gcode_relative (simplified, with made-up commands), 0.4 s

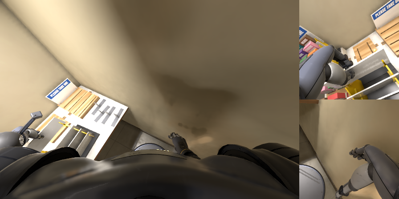R 174 -142 899, -6 11 -99, 100 8 -5, 96, tips 15 -12 123, 21 106 124, 4 106 125, -13 107 122, -28 104 102. L 215 538 1071, 3 6 -100, -37 -92 -7, 0, tips 15 -38 124, 23 -52 125, 7 -52 125, -10 -42 56, -22 -42 51. Base. Camera 117 -1 1585, 50 -1 -87, -2 -100 0

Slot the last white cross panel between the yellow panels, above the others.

T2 G91 G1 X0.8 Y0.2 Z-6.6 A1.0 B0.0 C1.0 S0.0
T2 M100 (index) 0.8 -1.2 0.3
T2 M100 (middle) 0.1 1.3 0.2
